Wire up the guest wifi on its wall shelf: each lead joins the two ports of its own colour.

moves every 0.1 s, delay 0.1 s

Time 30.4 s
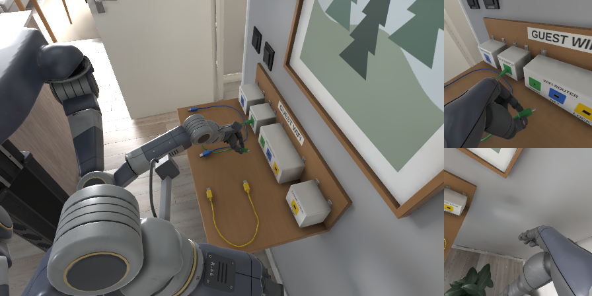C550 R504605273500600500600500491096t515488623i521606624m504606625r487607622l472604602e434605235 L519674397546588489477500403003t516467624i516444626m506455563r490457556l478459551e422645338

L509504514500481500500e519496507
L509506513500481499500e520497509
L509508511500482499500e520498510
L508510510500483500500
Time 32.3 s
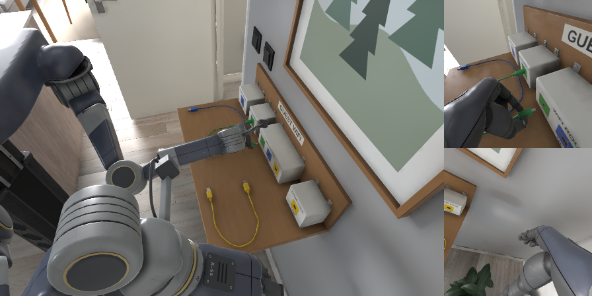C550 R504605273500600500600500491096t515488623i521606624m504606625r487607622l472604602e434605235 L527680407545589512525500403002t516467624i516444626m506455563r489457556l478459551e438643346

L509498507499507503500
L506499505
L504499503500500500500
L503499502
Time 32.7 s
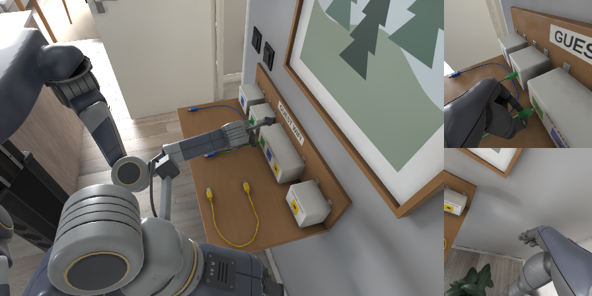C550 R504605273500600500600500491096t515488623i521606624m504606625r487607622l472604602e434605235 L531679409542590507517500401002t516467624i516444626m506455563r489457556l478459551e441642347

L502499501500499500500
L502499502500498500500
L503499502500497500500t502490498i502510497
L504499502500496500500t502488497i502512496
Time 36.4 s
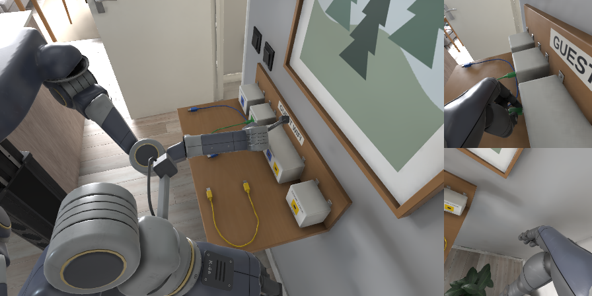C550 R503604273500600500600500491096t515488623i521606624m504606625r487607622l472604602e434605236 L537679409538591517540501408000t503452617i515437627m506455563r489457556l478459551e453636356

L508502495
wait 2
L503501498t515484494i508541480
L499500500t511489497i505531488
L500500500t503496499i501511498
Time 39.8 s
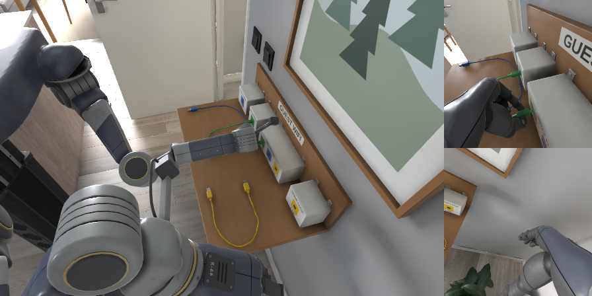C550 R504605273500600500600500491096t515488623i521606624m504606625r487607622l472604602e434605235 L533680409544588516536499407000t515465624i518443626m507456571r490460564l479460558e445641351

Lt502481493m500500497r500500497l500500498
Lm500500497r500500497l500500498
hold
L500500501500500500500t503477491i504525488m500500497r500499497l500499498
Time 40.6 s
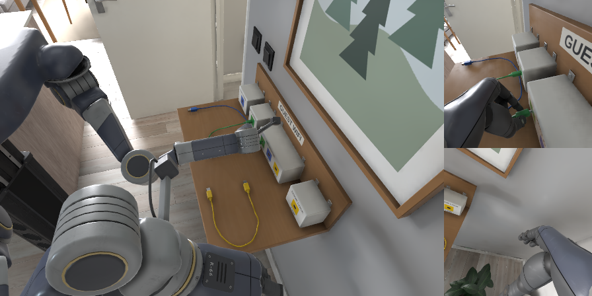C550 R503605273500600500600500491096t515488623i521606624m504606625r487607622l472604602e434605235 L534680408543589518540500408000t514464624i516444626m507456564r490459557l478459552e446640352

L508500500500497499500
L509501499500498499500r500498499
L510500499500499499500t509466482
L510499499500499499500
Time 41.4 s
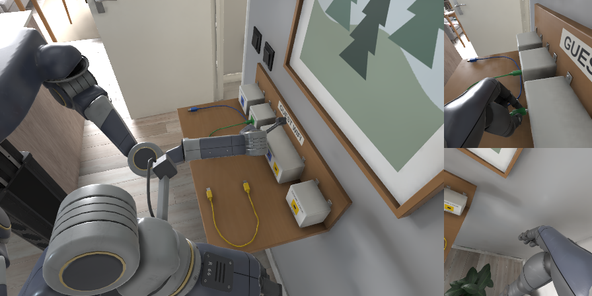C550 R503605273500600500600500491096t515488623i521606624m504606625r487607622l472604602e434605236 L536680408541589522547500412000t508457621i515438627m507455563r490457556l478458551e451638356

L509499498
L508500498t511474486i510546474
L507500498
hold
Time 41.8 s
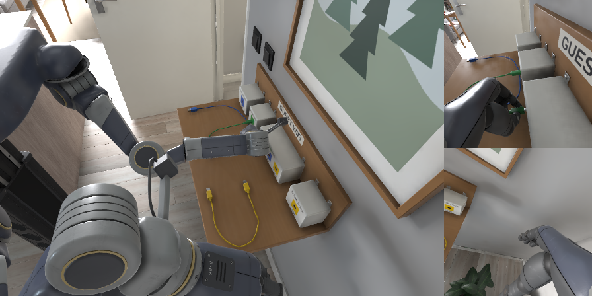C550 R503605273500600500600500491096t515488623i521606624m504606625r487607622l472604602e434605236 L537680408541589522547501412000t507454619i515436627m507455563r490457556l478458551e452638356

hold
L503500500499506499500t511481491i509543479e496500495
L499499502499509499500t511484493i508540482
L497499503500509499500t510486494i507537484
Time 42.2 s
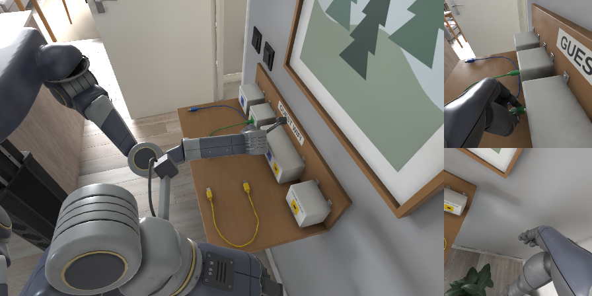C550 R503605273500600500600500491096t515488623i521606624m504606625r487607622l472604602e434605236 L536680408542589520543500410000t507454620i515436627m507455563r490457556l478458551e451638355

L495500504501507499500t509486495i506535486
Lt509486495i506531488
L499499501500502500500t508485494i504527489
Li504525490
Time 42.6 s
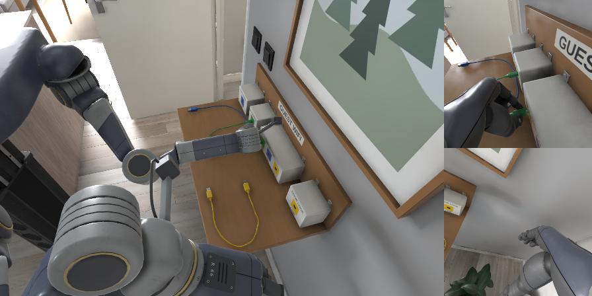C550 R504605273500600500600500491096t515488623i521606624m504606625r487607622l472604602e434605235 L535680409544588517536500407000t508460622i515440627m507455563r490457556l478458551e447640352

Li504524491
Lt507484494
Lt508477490i504527488
L502500500500498499500t510468482i504538479
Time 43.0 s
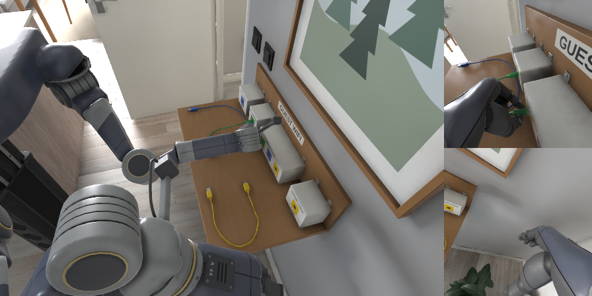C550 R503605273500600500600500491096t515488623i521606624m504606625r487607622l472604602e434605235 L535680409544588517536500407000t509459622i519440627m507455563r490457556l478458551e447640352

L503499500500496500500t510467481i505540478
L503500500500496500500
L504500499500497500500
L505501498500497500500t514470483i508541477
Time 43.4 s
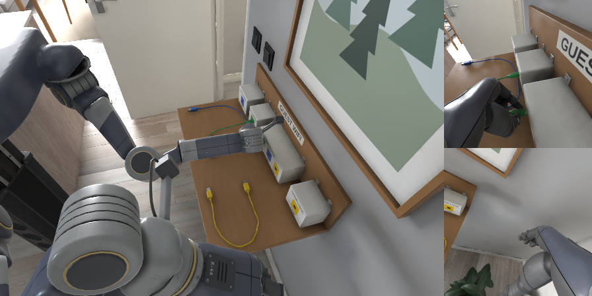C550 R504605273500600500600500491096t515488623i521606624m504606625r487607622l472604602e434605235 L536680409543588520542500409000t506456620i516440627m507455563r490457556l478458551e449639353

L506501497500497499500
L506500497
L506499497499500499500
L507500497
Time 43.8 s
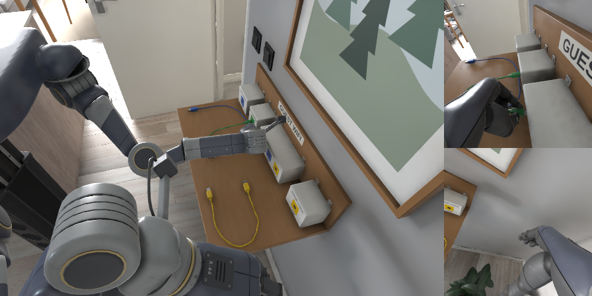C550 R503605273500600500600500491096t515488623i521606624m504606625r487607622l472604602e434605235 L536680409541588522546500411000t505454619i516439627m507455563r490457556l478458551e451638356

L507502496
L507501496t516474486
L508499496
L508500496i509544476
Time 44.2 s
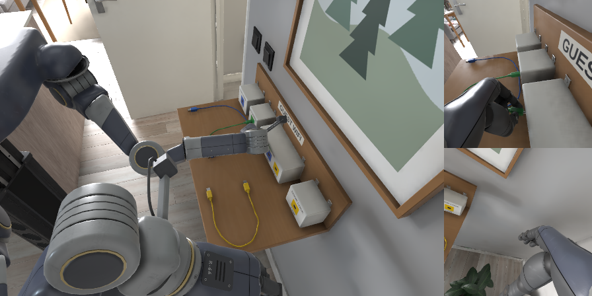C550 R503604273500600500600500491096t515488623i521606624m504606625r487607622l472604602e434605236 L537680409541588522547500412000t504452618i516437627m507455563r490457556l478458551e452638356

Lt514478489i509546474
L507501496
hold
hold
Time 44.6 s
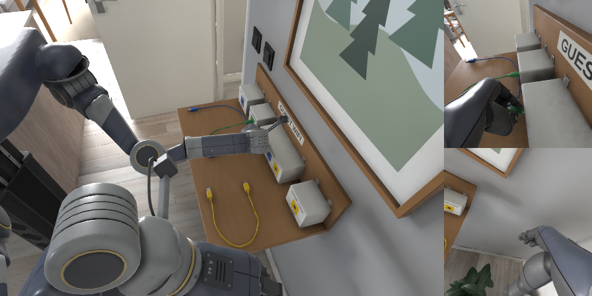C550 R503605273500600500600500491096t515488623i521606624m504606625r487607622l472604602e434605236 L537680409541588522547500412000t503451618i516437627m507455563r490457556l478458551e452637357

L502500498t514481491i508544477
L499500500t511487495i505533486
L499500500t504495498i501512497
L500500499500501500500t500499499i499498500
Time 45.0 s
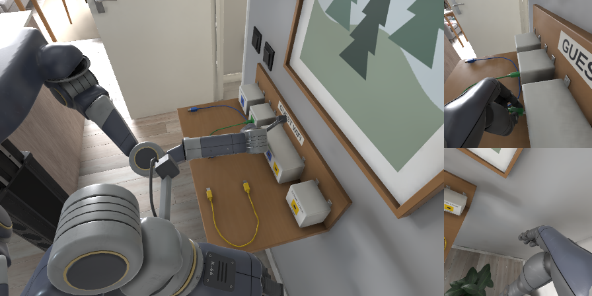C550 R504605273500600500600500491096t515488623i521606624m504606625r487607622l472604602e434605235 L537680409542588521546500411000t503453619i517438627m507455563r490457556l478458551e451638356

Lt500501499i499497500e501496499
Lt501502500i500497500
Lt501503500i500497499
L499499502t506513504i499497498m500502503r500502504l501502504
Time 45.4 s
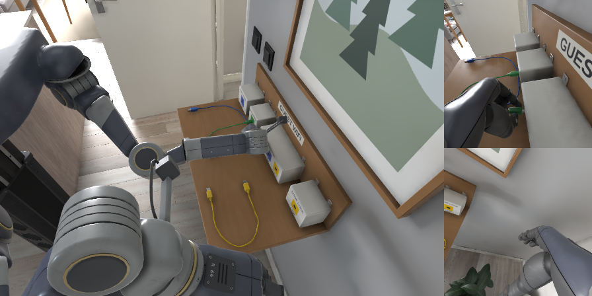C550 R504605273500600500600500491096t515488623i521606624m504606625r487607622l472604602e434605235 L537680408542588521545500411000t503455618i516433627m507455563r490457556l478458551e451637355

Lt511518505i499500498m500501504l500501503
Lt510514505i499502499m499499507r500502507l501502505
Lt506506503i500503500r500501504l500500503
L498500501500501500500t502501501m500500506r500500504l500500503
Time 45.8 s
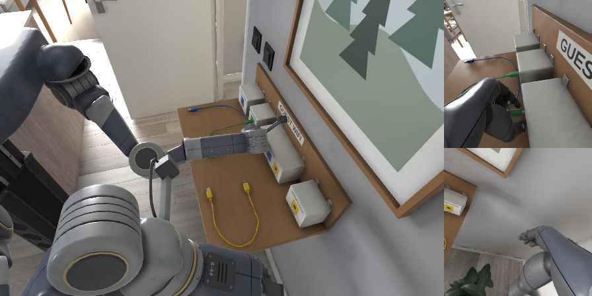C550 R504605273500600500600500491096t515488623i521606624m504606625r487607622l472604602e434605235 L537680409542588521546500411012t513471623i515433626m506456568r490459562l478460556e451637355

L495501500500506500500t502500501m500501504r500500502l500500502
L492501501500510500500t502501500m500501503r500500502
L490500501500508500500t501500500r500500502l500500501
L490500500m500500501l501500501
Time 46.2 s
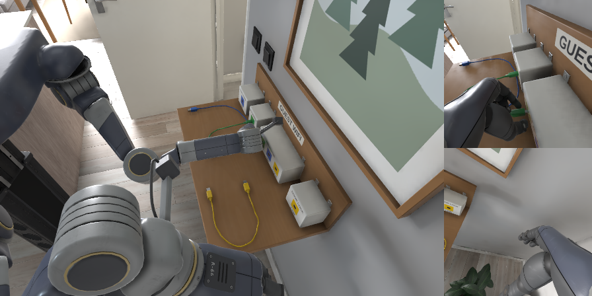C550 R504605273500600500600500491096t515488623i521606624m504606625r487607622l472604602e434605235 L535680409544588517537500407011t515471624i515434626m506456573r490459565l478460558e448639352

Lr500501501
hold
L499500502l500501501
Lt500496500i501506500
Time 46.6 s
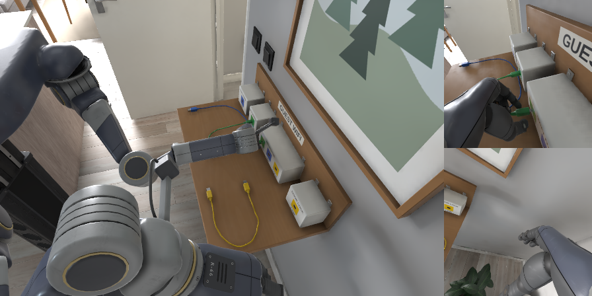C550 R504605273500600500600500491096t515488623i521606624m504606625r487607622l472604602e434605235 L533680408544588517536500407011t515471624i515434626m506456574r490460566l479460559e445641350

Lt500495500i501507500
Li501507499
Lt500496500i501507499
Lt500496500i500506500
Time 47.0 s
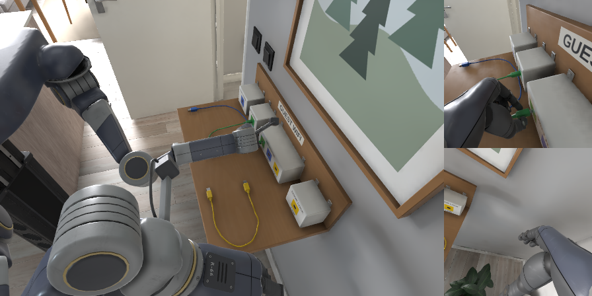C550 R504605273500600500600500491096t515488623i521606624m504606625r487607622l472604602e434605235 L533680409544588517536500407004t515467624i516441626m506456574r490460566l479461560e445641350

Lt500499500i500501500
Lt501492497i501508496m500500499r500499499l500499499
Lt502485494i503515493m500500497r500500497l501500497
L499499501t502481493i503519492l501500497
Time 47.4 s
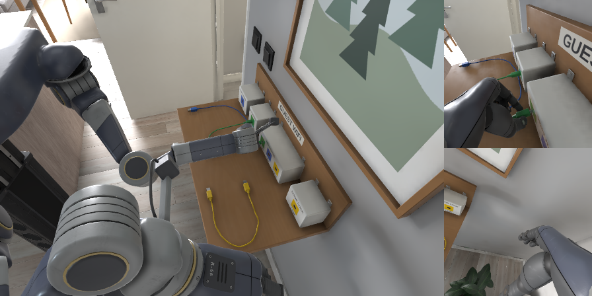C550 R504605273500600500600500491096t515488623i521606624m504606625r487607622l472604602e434605235 L533680409544588517536500407001t515466624i516443625m506456573r490460565l479461558e445641350

Lm500500497r500500497l501500497
Lm500500497r500500497l501500497
Lm500500497
Lt502481493m500500497r500500497l500500498
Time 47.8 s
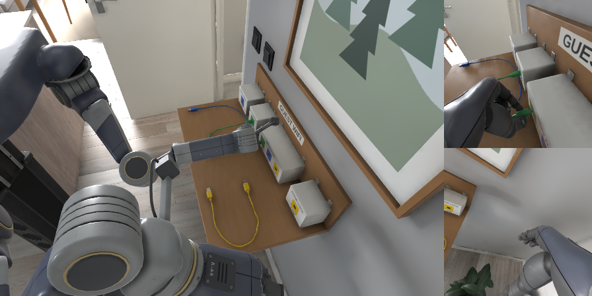C550 R504605273500600500600500491096t515488623i521606624m504606625r487607622l472604602e434605235 L533680409544588517536500407001t515465624i516444625m506456569r491460561l480461555e445641350

Lt502477491i504522490m500500497l500499498
L501499500500498500500t505466483i507532482m500500497r499499497
L504498500500495500500t505465482i507534480m500500497l500499498
L506498500500495499500t505465482i507535479m500500497
L507499500500496499500r500499499l500499499
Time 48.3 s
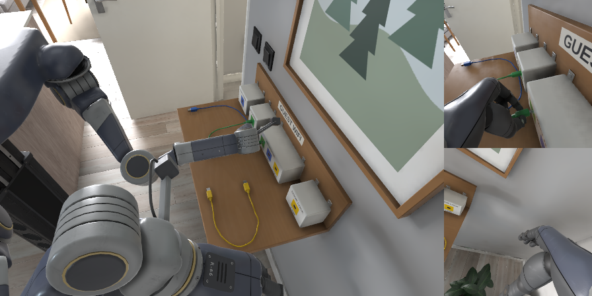C550 R503605273500600500600500491096t515488623i521606624m504606625r487607622l472604602e434605235 L533680408543589519539500408000t514464623i516443625m507456565r490460558l479460552e447640352

L509500500500497499500m500499498r500499499
L510501499500498499500
L510500499500499499500
L510499498499500499500t511467483r500499499l500499499
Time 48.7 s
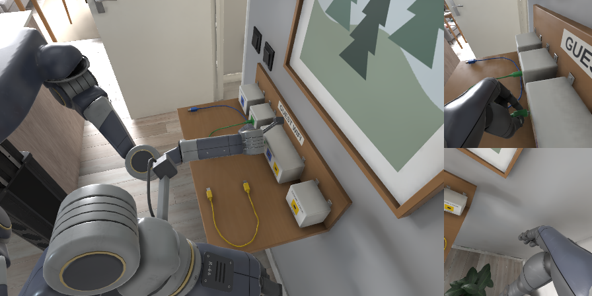C550 R503605273500600500600500491096t515488623i521606624m504606625r487607622l472604602e434605235 L535680409541588521545501411000t510462623i516443625m507455563r490459557l479459551e450639354

L510500498499500499500
L510501498t510469484r500499499
L510500498
L511499497
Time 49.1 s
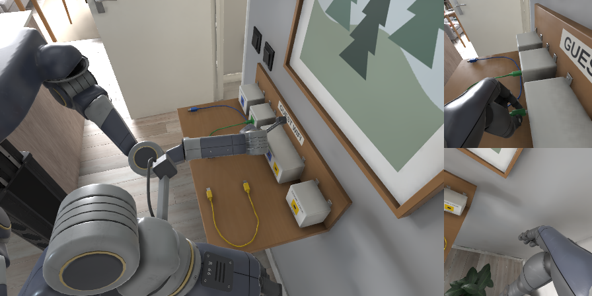C550 R503605273500600500600500491096t515488623i521606624m504606625r487607622l472604602e434605236 L536680408541589522547500412000t508459621i515440626m507455563r490458556l478458551e452637356

hold
L509500497
hold
hold
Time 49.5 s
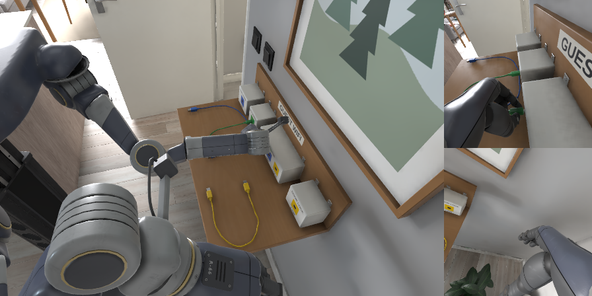C550 R503605273500600500600500491096t515488623i521606624m504606625r487607622l472604602e434605236 L537680408540589522547500412000t505454619i515436626m507455563r490458556l478458551e453637357

hold
hold
L508499497t513475486i509545475r499499500
Lt514475486
